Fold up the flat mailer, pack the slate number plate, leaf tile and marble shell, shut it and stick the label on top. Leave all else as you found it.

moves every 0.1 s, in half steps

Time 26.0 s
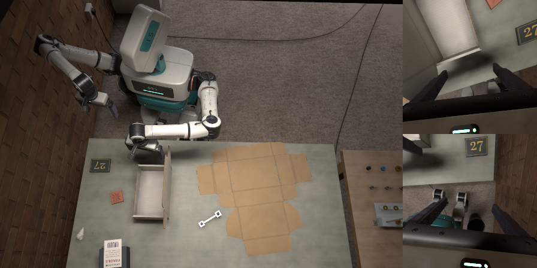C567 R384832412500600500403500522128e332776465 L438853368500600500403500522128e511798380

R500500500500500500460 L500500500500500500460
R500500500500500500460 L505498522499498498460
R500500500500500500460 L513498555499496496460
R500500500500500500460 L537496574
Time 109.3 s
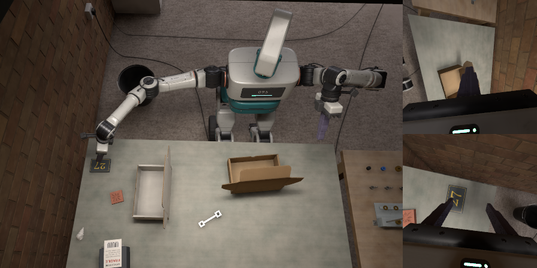C567 R375865377463593499497500600094e440818440 L621794366501582443511443418000e681778426

R478534517503510501500
R493510504
R499500498
hold
hold
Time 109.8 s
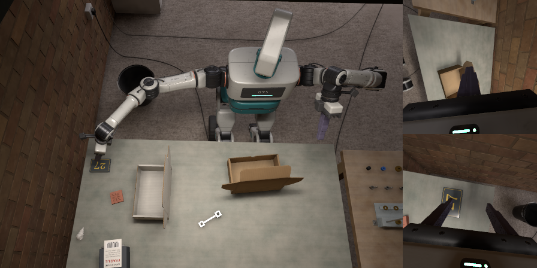C567 R373868379462593501500499600094e440819439 L622794366501582443511443418000e681778426

hold
R503498501
L499500503
hold
hold
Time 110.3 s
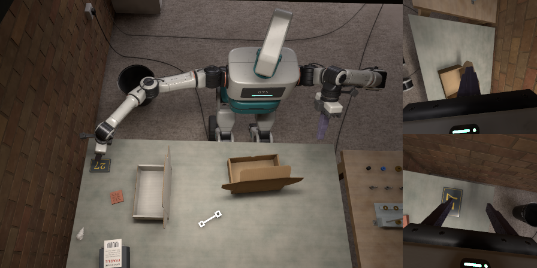C567 R373868379462593500500499600094e440819440 L621794366501582443511443418000e681778426

hold
B505500500
B517500500
B530500500
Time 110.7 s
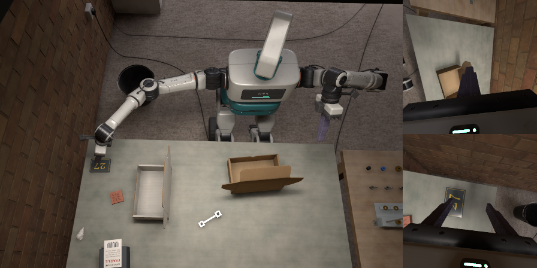C567 R373868375462593500500500600094e440819437 L621793362501582443511443419000e681778423

B537500500
B532500500
L501498502 B517500500
R499498504
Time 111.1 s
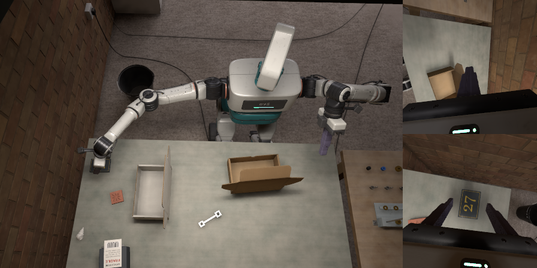C567 R373868363462593501500499600094e440819424 L622794350501582443511444418000e682778410

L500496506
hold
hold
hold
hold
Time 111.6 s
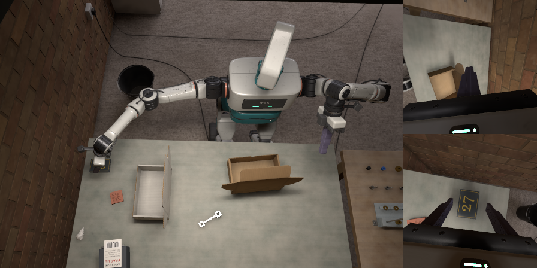C567 R373868364462593500500499600094e440819425 L622794351501582443511443418000e682778411

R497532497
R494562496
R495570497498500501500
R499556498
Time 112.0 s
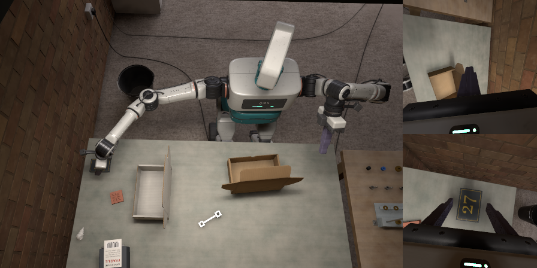C567 R373878363462593500500500600094e440822425 L622794351501582443511443418000e682778411

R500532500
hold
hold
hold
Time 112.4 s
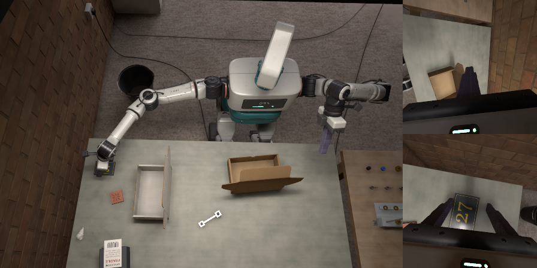C567 R373882363462593499499500600094e439823426 L622794351501582443511443418000e682778411

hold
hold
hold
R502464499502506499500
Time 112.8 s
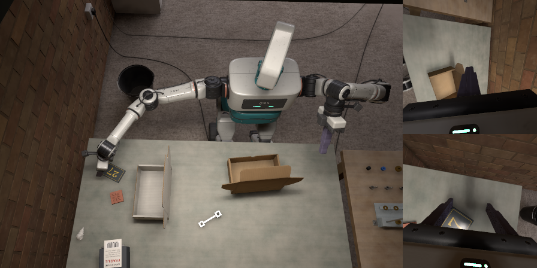C567 R372882363462593500499500600094e439823426 L622794351501582443511443418000e682778411

R511432496502514499500
R548442474500534500500
R579476458500554500500
R579498460500554500500
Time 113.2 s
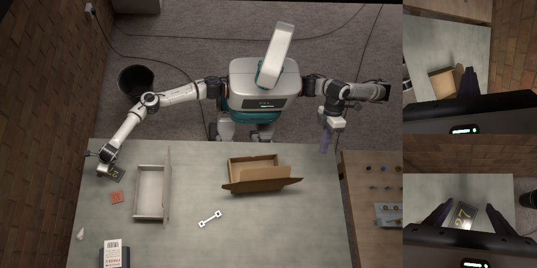C567 R382872358464593509524500597094e443819417 L622794351501582443511443418000e682778411

R560504477500544500500
R531504492500526500500
hold
hold
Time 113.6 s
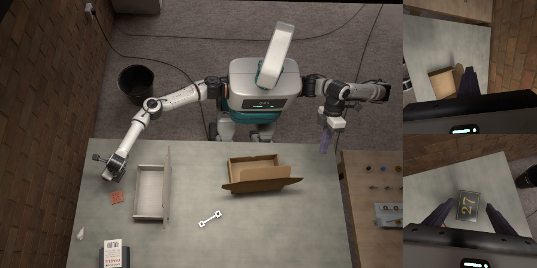C567 R390872355466593516544500590094e445818411 L622794351501582443511443418000e682778411

R500500500
R502504499
R503520495
R502540493499502498500
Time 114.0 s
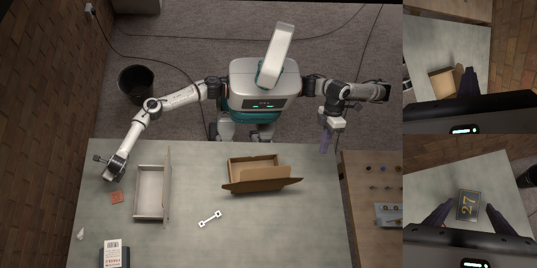C567 R390874355466593516544500590094e445819411 L622794351501582443511443418000e682778411

R503546495
R501540497500500500500
R500524500
hold
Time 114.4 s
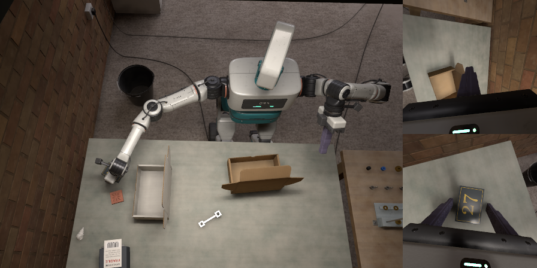C567 R390882354467593517544500590094e445821411 L622794351501582443511443418000e682778411

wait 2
R500498500500500500460
R500500500500500500460
R500500500500500500460
hold
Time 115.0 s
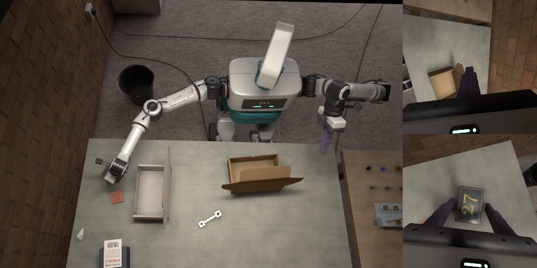C567 R391882354467593517544500590077e445821411 L622794351501582443511443418000e682778411

R500500500500500500460
R500500500500500500460
R500500500500500500490
R500500500500500500490
R500494500500500500490
R500482500
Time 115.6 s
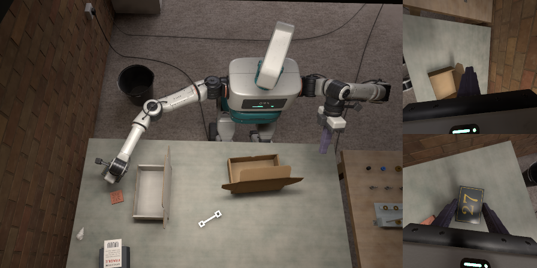C567 R391882354467593517544500590070e445821411 L622794351501582443511443418000e682778411

R500466500
R500454500
R499458498
R500478500
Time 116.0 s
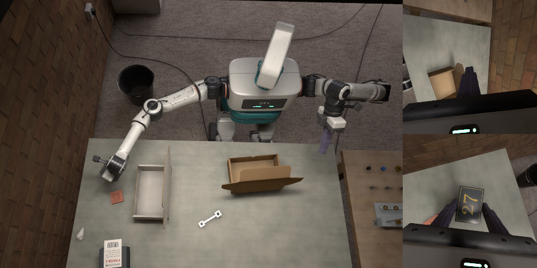C567 R390873354467593516544500590070e446819410 L622794351501582443511443418000e682778411

hold
hold
hold
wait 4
R513464487497492499500
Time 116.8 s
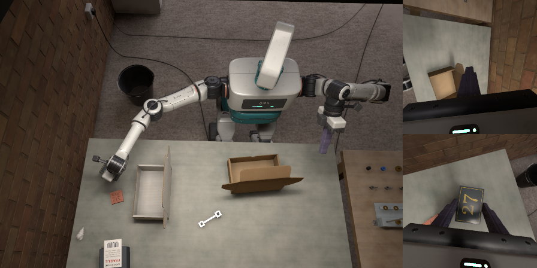C567 R391873354467593516544500590070e446818410 L622794351501582443511443418000e682778411

R525428473495484497500e506468498
R538402462492480496500
R545394458492476494500
R549390455491474497500
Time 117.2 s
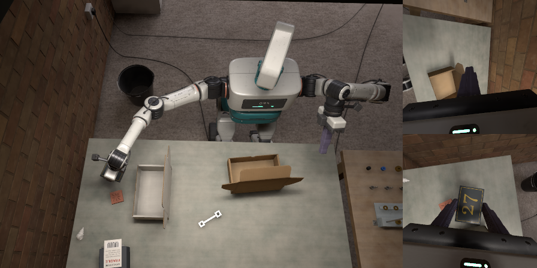C567 R398855347468595507531503595070e448811409 L622794351501582443511443418000e682778411

R552390454491472497500
R559394454491470499500
R565396454493470498500
R571400458494468500500
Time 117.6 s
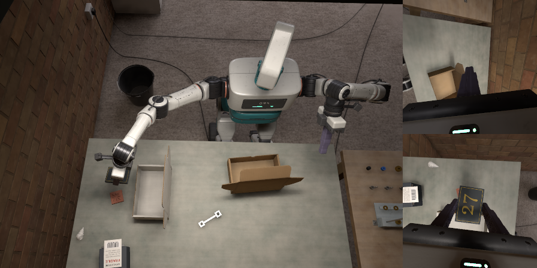C567 R412829336471595492506510599070e454800404 L622794351501582443511443418000e681778411

R576402461492466501500
R583408465492466501500
R591414469494466502500
R600420476497464503500
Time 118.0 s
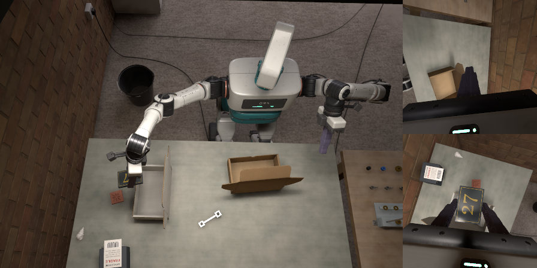C567 R428811329473594481483515597070e462791401 L622794351501582443511443418000e681778411

R606428483497462503500
R611438492497462503500e518466515
R618450500497464503500e512460525
R621464511499464503500e509458533
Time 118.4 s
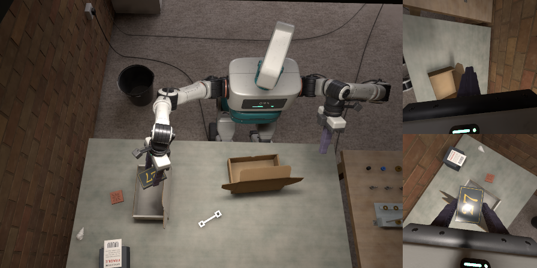C567 R456797327477593471453516587070e466783404 L622794351501582443511443418000e681778411

R626476518501464502500e509462533
R626492525503466501500e506470532
R624504532503468501500e504480524
R623516536503468501500e499492515
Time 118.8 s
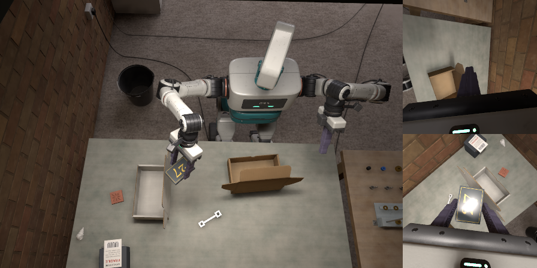C567 R483796333482593467432513572070e467776410 L622794351501582443511443418000e682778411

R621526537502468499500e498498507
R617536538504470499500
R615544539504472501500
R611554538503472501500
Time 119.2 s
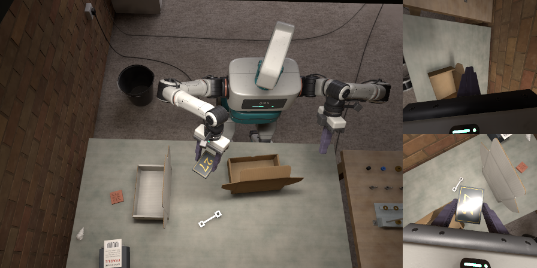C567 R509804342488593465417510555070e467776411 L622794351501582443511443418000e681778411

R610560536503472501500e509500489
R607566533503474501500e516496484
R606570529503474501500e520498477
R602576524502474499500e526500471
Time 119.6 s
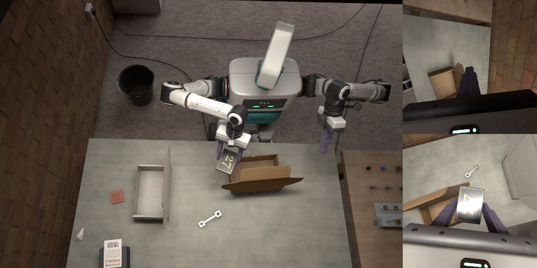C567 R532819349493593464408508537070e471776407 L622794351501582443511443418000e682777411

R601578520502474499500e532504462
R602582516501474502500e541510451
R600584510501472502500e551510448
R599584502501472502500
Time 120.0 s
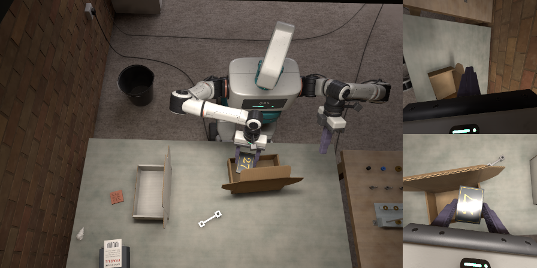C567 R553837352498593464402505518070e480777397 L622794351501582443511443418000e682778411

R597582496499472504500
R598582492499472504500
R597578488497474503500
R583566484497478503500e572520464
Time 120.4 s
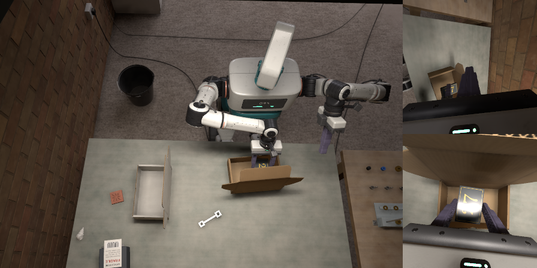C567 R572852350501593463400501500070e497780386 L622794351501582443511443418000e682777411

R565550485499482503500e557518475
R536526488500490500500e531512486
R513508494
hold
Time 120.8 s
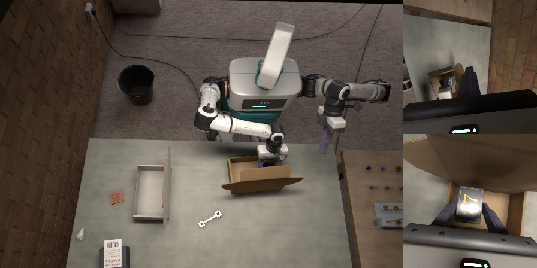C567 R581860348503593463400500491070e505783382 L622794351501582443511443418000e681778411

hold
R500526500
R500558500
R500576500
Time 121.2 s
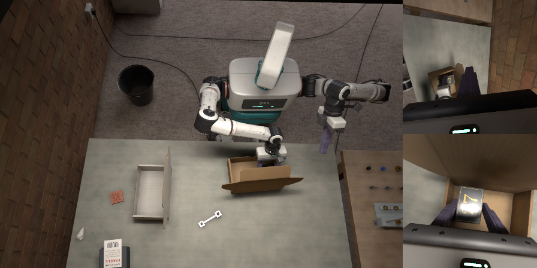C567 R581868348503593463400500492070e506785381 L622794351501582443511443418000e682778411

R500576500
R500564500
R500544500
R501522502
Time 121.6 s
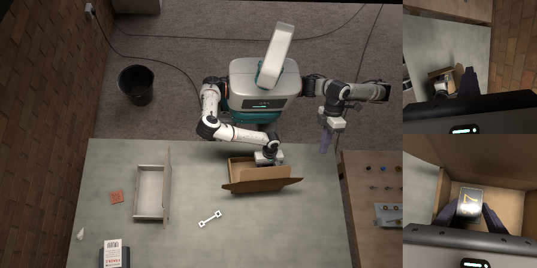C567 R581881348503593463400500492070e508791377 L622794351501582443511443418000e682778411

hold
hold
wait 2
R500498500498500501510
hold
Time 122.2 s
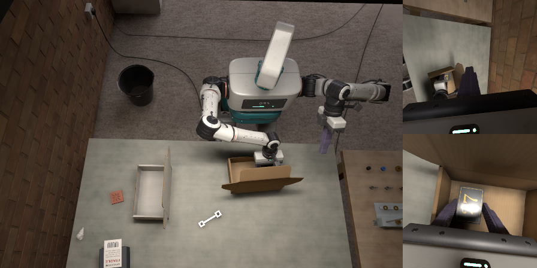C567 R581881348503593463400500492070e508792377 L622794351501582443511443418000e682778411

hold
hold
R498494501
R497464499
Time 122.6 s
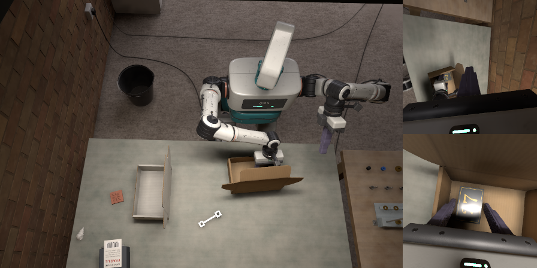C567 R581881348503593462400500492080e508791377 L622794351501582443511443418000e682778411

R496428499e483466520
R483404499502504499500e469456529
R462396500502508499500e454460534
R435402500501514497500e435466540
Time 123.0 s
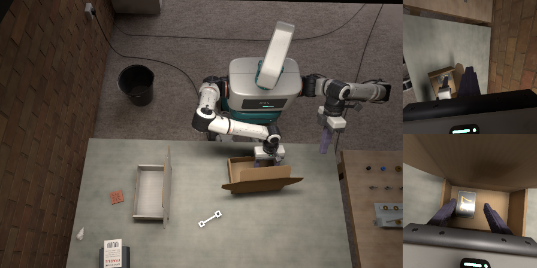C567 R578864348503593463400500493080e502783383 L622794351501582443511443418000e682778411

R413410498501518497500
R405414497501522497500
R402416496502522499500
R401420494502522499500
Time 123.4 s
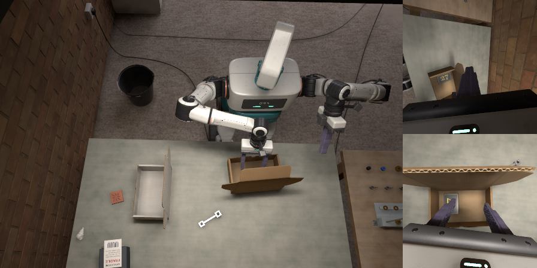C567 R559844348500593463400503507080e485779392 L622794351501582443511443418000e682778411

R400420490500522500500e440492549
R398422489500524500500e448492548
R395424488500524500500e455496544
R395426486498522501500
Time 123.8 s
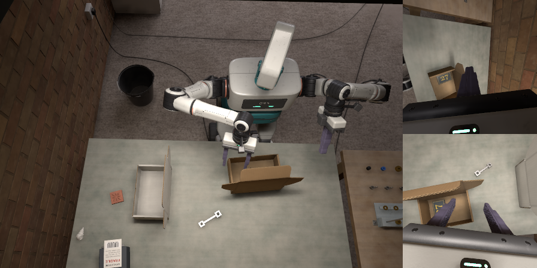C567 R535825346495593464403505526080e472778402 L622794351501582443511443418000e682778411

R393428482498522501500
R391432481498524501500
R389438481498524501500e478500528
R386442480498524501500e483498524
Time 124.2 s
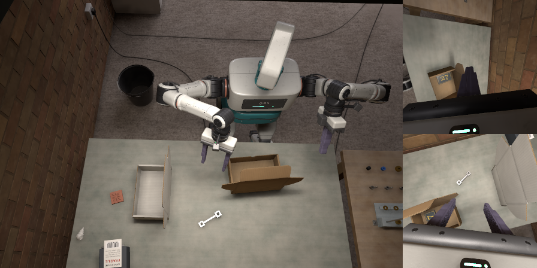C567 R511810342490593465409506541080e465779409 L622794351501582443511443418000e682778411

R383446477498526501500e487500517
R381456475498526501500e489502512
R379464476497526503500e492502509
R377472477497526503500e496504506
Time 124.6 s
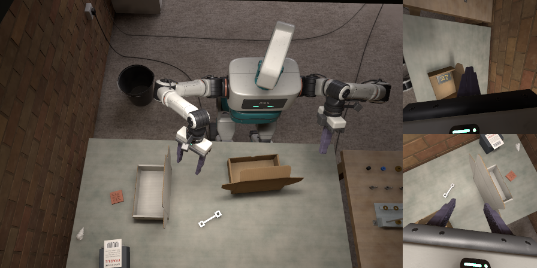C567 R485800337484593466419507558080e463779412 L622794351501582443511443418000e682778411

R374482475498526501500e496504501
R372498476500526500500
R371512478501526502500
R376530479499526504500
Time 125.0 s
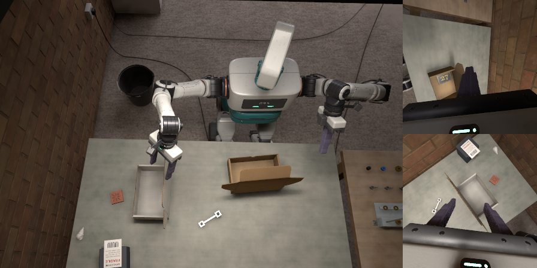C567 R457798333479593470431507572080e462781411 L622794351501582443511443418000e682778411

R380544480499526504500
R386560480501524502500
R393572482501522502500
R403584485501520502500
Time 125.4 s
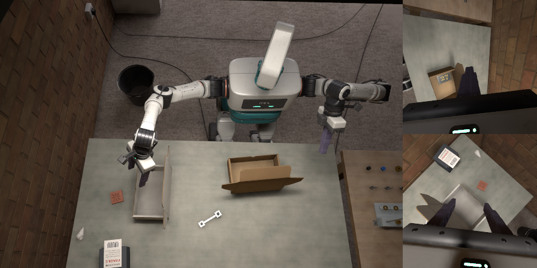C567 R436808329474593475444506582080e459788409 L622794351501582443511443418000e682778411

R410592487501520502500
R420600486503518503500
R427604488503518503500
R434608490501516504500
